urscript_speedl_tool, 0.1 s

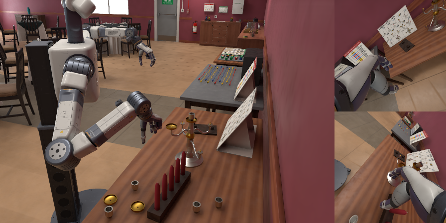R -73 548 989, 0 100 1, 39 -1 92, 83, tips 15 -3 124, 24 96 126, 7 95 126, -10 40 66, -21 39 59. L -134 395 1699, 0 100 0, -97 0 24, 55, tips 15 -12 125, 24 -82 125, 6 -82 126, -10 -40 66, -21 -39 59. Base. Camera 769, 1 40 92, 100 -2 0

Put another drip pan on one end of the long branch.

speedl(in_tool([-0.023, -0.203, 0.122, 0.00, 0.02, 0.39]), a=5) # right
rq_move(34) # right
set_thumb([0.000, 0.000, 0.000]) # right
set_index([0.000, 0.000, 0.000]) # right
set_middle([0.000, 0.000, 0.000]) # right
set_ring([0.000, 0.000, 0.000]) # right
set_little([0.000, 0.000, 0.000]) # right
speedl(in_tool([0.000, 0.000, 0.000, 0.00, 0.00, 0.00]), a=5) # left
rq_move(108) # left
set_thumb([0.000, 0.000, 0.000]) # left
set_index([0.000, 0.000, 0.000]) # left
set_middle([0.000, 0.000, 0.000]) # left
set_ring([0.000, 0.000, 0.000]) # left
set_little([0.000, 0.000, 0.000]) # left
set_base([0.000, 0.000, 0.00])
